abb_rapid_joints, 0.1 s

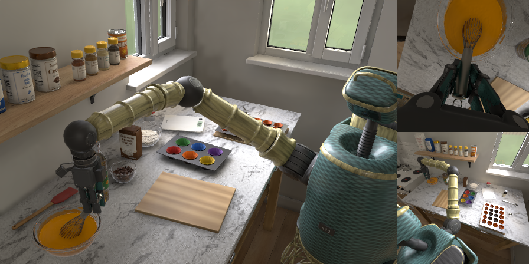R joints 136 43 42 70 128 91 -114, 832 -456 183, -3 6 -100, -79 -61 -1, 22. Torso joints 434. Base. Camera 1230 363 913, -62 -62 -48, -72 70 4
MoveAbsJ [136.3,42.6,42.1,70.4,128.2,91.3,-114.0], vmax, fine, tool0;
g_MoveTo 21.9;
Set_torso [433.9];
Set_base [0.0,0.0,0.0];

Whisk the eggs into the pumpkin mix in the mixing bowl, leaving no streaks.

MoveAbsJ [138.8,44.2,41.1,77.2,122.1,87.1,-115.6], vmax, fine, tool0;
g_MoveTo 0.0;
Set_base [0.1,0.0,0.0];
